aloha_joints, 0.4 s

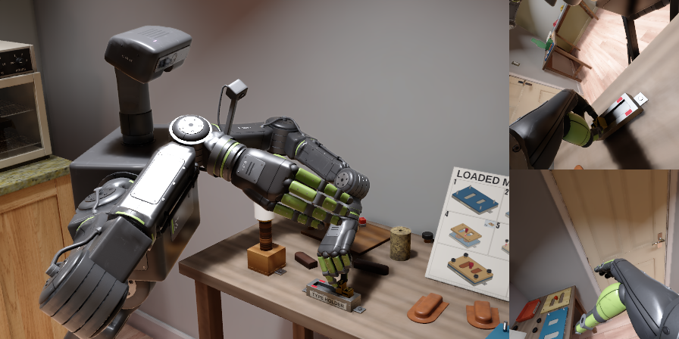R joints 106 76 -59 142 -121 98 -49, 417 -286 441, 77 35 -53, 49 -86 15, 96, tips 15 -12 123, 21 106 124, 4 106 125, -13 107 122, -28 104 102. L joints 76 54 -91 104 112 -60 -88, 412 154 59, 24 -10 -97, 53 85 5, 7, tips 16 -32 124, 16 -62 125, 6 -45 63, -10 -43 56, -22 -42 51. Torso joints 447. Base. Camera 493 -1221 810, -18 93 -33, 98 18 -4
[1.334, 0.949, -1.584, 1.823, 1.957, -1.046, -1.534, 0.07, 0.016, -0.032, 0.124, 0.016, -0.062, 0.125, 0.006, -0.045, 0.063, -0.010, -0.043, 0.056, -0.022, -0.042, 0.051, 1.845, 1.320, -1.036, 2.478, -2.117, 1.711, -0.853, 1.00, 0.015, -0.012, 0.123, 0.021, 0.106, 0.124, 0.004, 0.106, 0.125, -0.013, 0.107, 0.122, -0.028, 0.104, 0.102, 0.447, 0.000, 0.000, 0.000]

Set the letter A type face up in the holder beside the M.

[1.305, 0.946, -1.569, 1.791, 2.001, -1.046, -1.583, 0.00, 0.018, -0.050, 0.118, 0.018, -0.045, 0.119, 0.006, -0.045, 0.063, -0.011, -0.043, 0.056, -0.022, -0.042, 0.051, 1.845, 1.320, -1.037, 2.477, -2.117, 1.711, -0.853, 1.00, 0.015, -0.012, 0.123, 0.021, 0.106, 0.124, 0.004, 0.106, 0.125, -0.013, 0.107, 0.122, -0.028, 0.104, 0.102, 0.447, 0.000, 0.000, 0.000]
